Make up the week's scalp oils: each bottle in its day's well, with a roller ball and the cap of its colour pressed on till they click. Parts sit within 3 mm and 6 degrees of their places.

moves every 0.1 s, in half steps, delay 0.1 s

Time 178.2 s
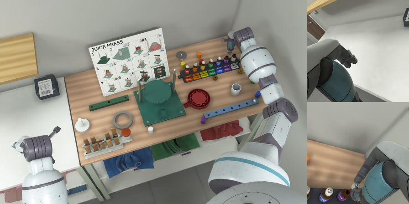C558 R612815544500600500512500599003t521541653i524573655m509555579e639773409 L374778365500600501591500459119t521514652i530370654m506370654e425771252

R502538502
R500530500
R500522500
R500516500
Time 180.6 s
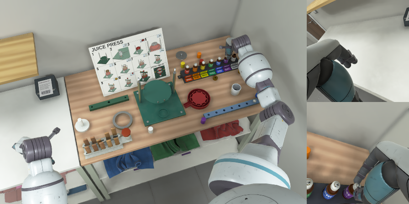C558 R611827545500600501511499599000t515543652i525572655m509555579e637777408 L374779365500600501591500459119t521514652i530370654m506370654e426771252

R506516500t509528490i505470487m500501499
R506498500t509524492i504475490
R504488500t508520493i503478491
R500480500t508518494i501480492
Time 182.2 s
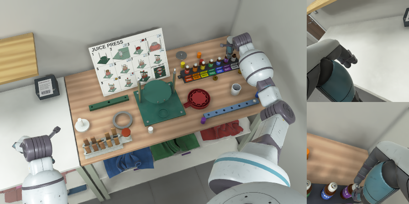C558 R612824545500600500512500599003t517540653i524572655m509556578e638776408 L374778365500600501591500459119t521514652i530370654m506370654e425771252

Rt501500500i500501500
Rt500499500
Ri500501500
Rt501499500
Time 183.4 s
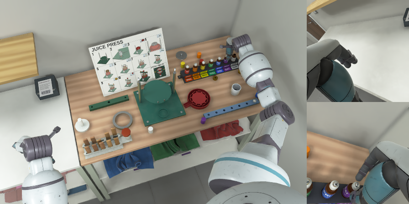C558 R612826545500600500512500599013t521535653i523582655m509554591e638777408 L374778365500600501591500459119t521514652i530370654m506370654e425771252

R502460496500498500500t501500500i500499500m500500502
R506432484500494500500i500499500
R516418464500492500500
R528424438498488500500
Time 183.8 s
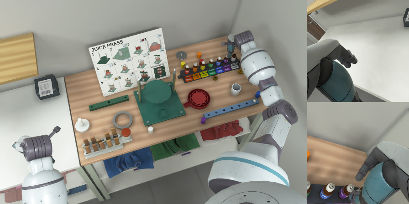C558 R613815542500600501508499600013t522534653i523582655m509554593e642775406 L374778366500600501591500459119t521514652i530370654m506370654e425771252

R540442416498486500500
R546464402498484500500e560528420
R548482396498484500500e560532410
R550498394498484500500e554532408
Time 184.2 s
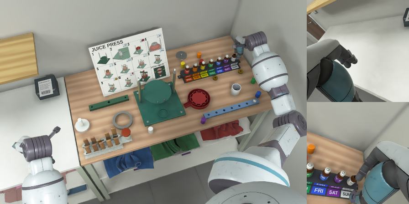C558 R620806526500600501500499600013t522534653i523582655m509554593e650778396 L374778365500600501591500459119t521514652i530370654m506370654e425771252

R550510394498484502500e548534404
R550520394498484502500
R548528394496484500500
R546534396498484500500
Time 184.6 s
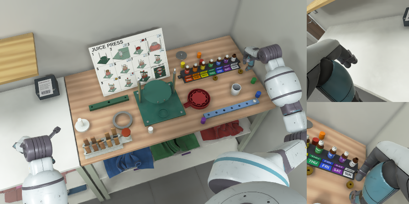C558 R631808503500600501487499599013t522534653i523582655m509554593e662787372 L374779365500600501591500459119t521514652i530370654m506370654e425771252

R546542398498484500500
R546552402498484502500
R542558408496484502500
R536564418498486502500
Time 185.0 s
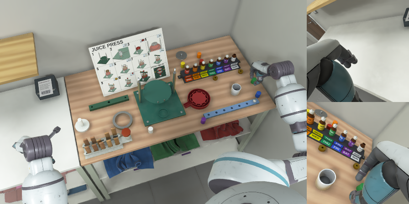C558 R639815486500600501478499598013t522534653i523582655m509554593e666791356 L374778365500600501591500459119t521514652i530370654m506370654e425771252

R528564434498490500500
R520558454498492500500
R512544474
R508528488
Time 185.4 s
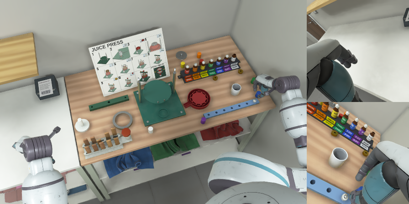C558 R645828473500600500471500596013t522534653i523582655m509554593e667796340 L374778365500600501591500459119t521514652i530370654m506370654e425771252

R504516496500498500500
R500506498
hold
hold
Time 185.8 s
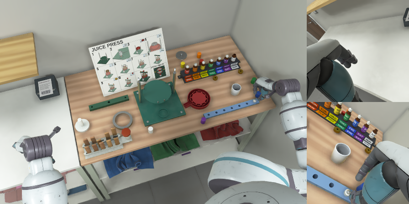C558 R645830473500600500470500595013t522534653i523582655m509554593e667797339 L374778365500600500591500459119t521514652i530370654m506370654e425771252

hold
R502516502
R504532502
R504548502
R502550500
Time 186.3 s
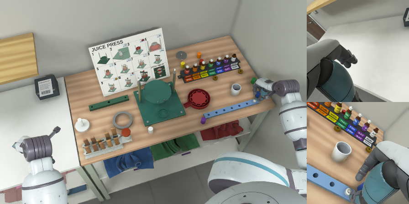C558 R646833473500600500470500595013t522534653i523582655m509554593e666797338 L374778365500600501591500459119t521514652i530370654m506370654e425771252

R502544500
R500532500
R500522500500500500500
R500514500
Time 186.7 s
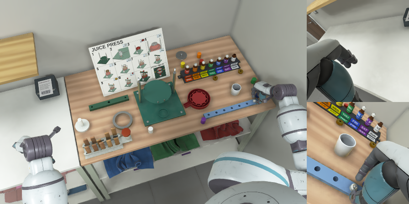C558 R646841473500600500470500595013t522534653i523582655m509554593e664800338 L374778365500600500591500459119t521514652i530370654m506370654e425771252

hold
hold
Rt500501500i500497500
Rt500504500i501494500
Rt500504500i501494500
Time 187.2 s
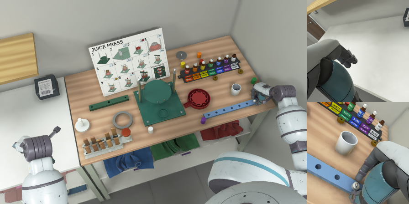C558 R646843473500600500470500595012t522535653i523581655m509554593e663801337 L374778365500600500591500459119t521514652i530370654m506370654e425771252

Rt500504500i501494500
Rt500504500i501494500
Rt500504500i501493500
Rt499500500i500497499
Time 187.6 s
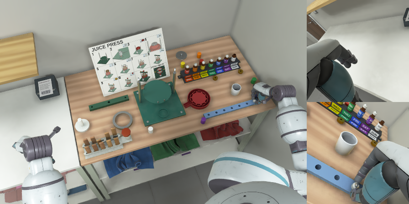C558 R646843473500600500470500595005t522539653i524575656m509554593e663801337 L374778365500600500591500459119t521514652i530370654m506370654e425771252

Rt500504499i501493498m500500499
Rt501509497i502490496m500500496
Rt502512496i502488496
Rm500500496
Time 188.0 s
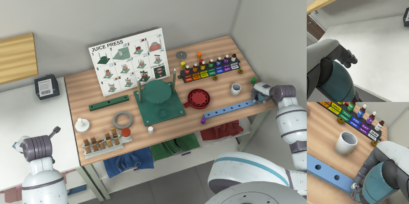C558 R646843473500600500470500595004t522540653i524573655m509554590e663801337 L374778365500600500591500459119t521514652i530370654m506370654e425771252

Rt501512497i501487496m500500496
Rm500500496
Rm500500496
hold
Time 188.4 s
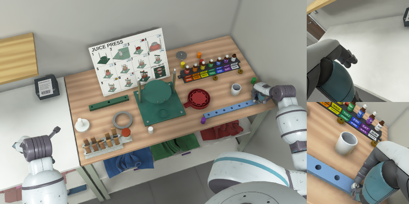C558 R646843473500600500470500595003t522540653i524573655m509554586e663801337 L374778365500600500591500459119t521514652i530370654m506370654e425771252

Rm500500496
R500498500
R500492500m500500496
R500478502500502500500
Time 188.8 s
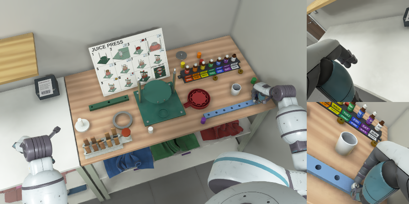C558 R646843473500600500470500595003t522541653i524573655m509554581e664800337 L374778365500600500591500459119t521514652i530370654m506370654e425771252

R500462504500504500500m500501498
R494446520500508500500
R486432544500512500500
R478424572500516500500
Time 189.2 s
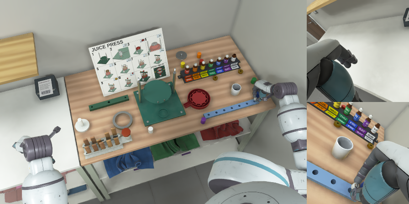C558 R645835475500600500474500597003t521540653i524573655m509555579e665798342 L374778365500600501591500459119t521514652i530370654m506370654e425771252

R476430588500520500500
R472440598498522500500
R472448602500524500500
R470452604500524498500
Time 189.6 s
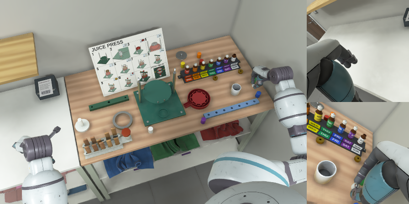C558 R640821493499600499487501599004t521540653i524573655m509555579e662793362 L374778366500600500591500459119t521514652i530370654m506370654e425771252

R470458604500524498500
R468462608502524498500
R468470610502524498500
R470476612502524498500
